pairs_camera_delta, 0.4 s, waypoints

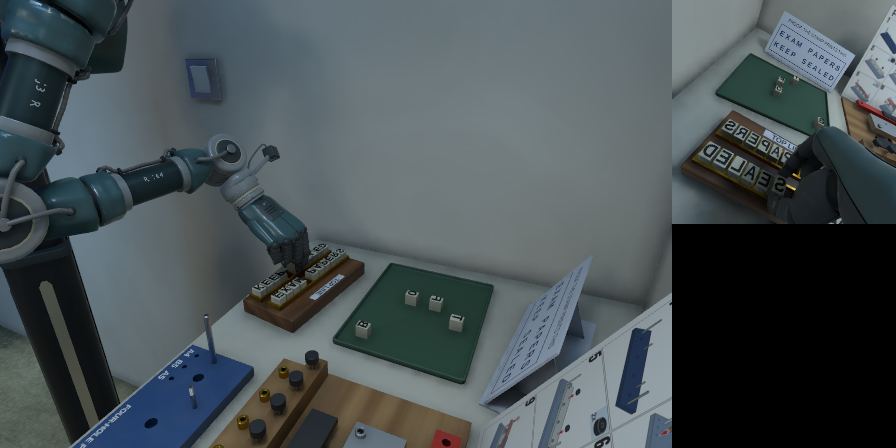R -78 72 783, 12 83 54, 82 23 -53, 7, tips 15 31 124, 16 61 125, 7 45 63, -10 43 55, -22 42 51. Base. Camera 439, -2 -91 -41

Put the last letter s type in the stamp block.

position x=+0 y=+3 z=+1 rotation rx=+0.0 ry=+0.0 rz=+0.1 grip=-7 thumb thumb_x=+1 thumb_y=+10 thumb_z=-2 index index_x=+1 index_y=-9 index_z=-2 middle middle_x=+0 middle_y=-1 middle_z=+0 ring ring_x=+0 ring_y=-1 ring_z=+0 little little_x=+1 little_y=-1 little_z=+1 | base forward=+0 left=+0 turn_left=+0.0
